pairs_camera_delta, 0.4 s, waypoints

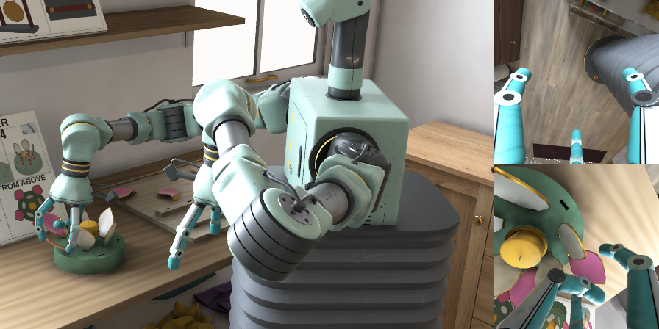R -403 165 1724, -19 96 19, -54 6 -84, 66, tips 0 28 103, 41 23 147, -41 23 147. L -46 137 1257, -6 93 35, -10 -36 93, 142, tips 0 82 147, 71 -41 147, -71 -41 147. Base. Camera 862, 6 -93 -35

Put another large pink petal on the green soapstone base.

R: position x=+1 y=-18 z=-6 grip=-1 thumb thumb_x=+0 thumb_y=+0 thumb_z=+0 index index_x=+0 index_y=+0 index_z=+0 middle middle_x=+1 middle_y=+0 middle_z=+0 | L: position x=+0 y=+0 z=+0 rotation rx=+0.0 ry=+0.0 rz=+0.1 | base forward=+0 left=+0 turn_left=+0.0
